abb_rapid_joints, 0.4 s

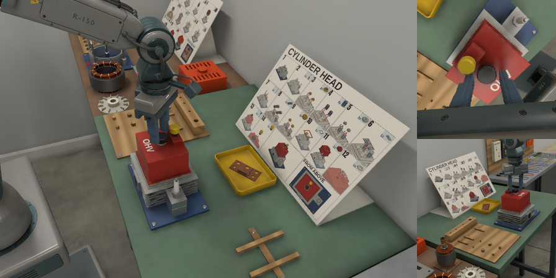R joints 6 4 -8 113 0 62 42, 442 -95 975, 0 -1 -100, -83 -56 0, 38. Torso joints 401. Base. Camera 188 -606 1454, 46 59 -66, 81 -58 5
MoveAbsJ [5.8,4.3,-8.4,113.4,0.3,62.3,41.9], vmax, fine, tool0;
g_MoveTo 38.1;
Set_torso [400.6];
Set_base [0.0,0.0,0.0];

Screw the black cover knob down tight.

MoveAbsJ [8.2,3.9,-6.5,113.8,0.3,61.9,-7.1], vmax, fine, tool0;
g_MoveTo 43.2;
Set_base [-0.1,0.0,0.0];
